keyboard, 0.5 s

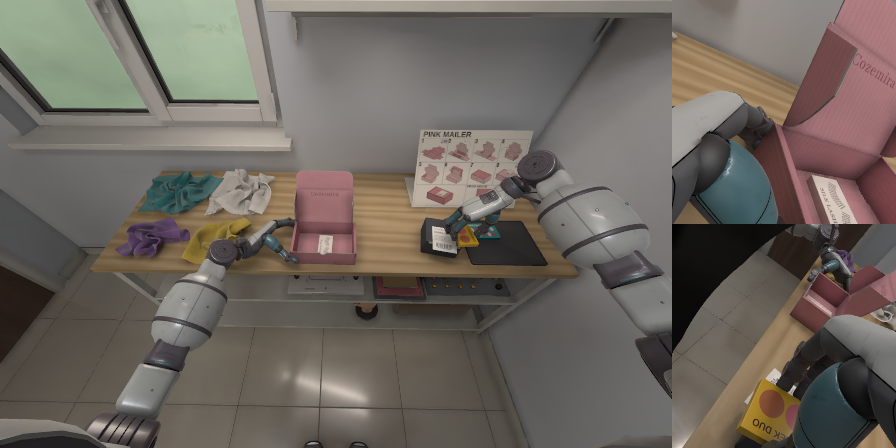R 407 619 481, 1 100 -1, -100 1 -5, 54, tips 21 19 153, 30 93 155, 6 93 155. L -137 716 523, 89 46 0, 0 0 -100, 119, tips 21 20 147, 30 -136 150, 6 -131 154. Base. Head 1 50. Camera 1513, 0 77 64, 100 0 0

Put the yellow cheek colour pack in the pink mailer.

R> a117 f3 s10 e2 x15 L> x1
